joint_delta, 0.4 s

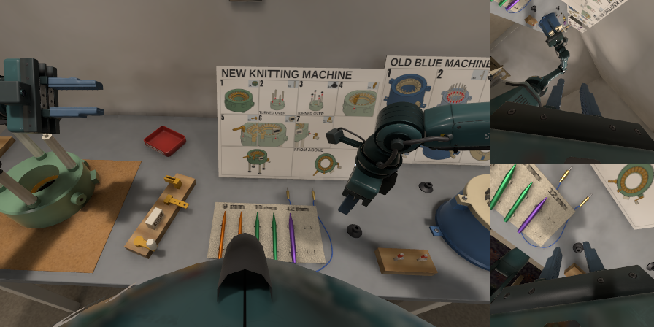R joints 105 53 -125 119 -94 64 7, 388 -225 109, 3 3 -100, 84 -55 1, 41. L joints 51 71 -53 91 -11 74 -135, 439 245 332, 0 -100 0, 71 0 70, 30. Torso joints 411. Base. Head 0 49. Camera 107 0 553, 66 0 -75, 0 -100 0

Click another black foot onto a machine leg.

R411563508488421492454500 L503501501501500500504500 T497 B500500500
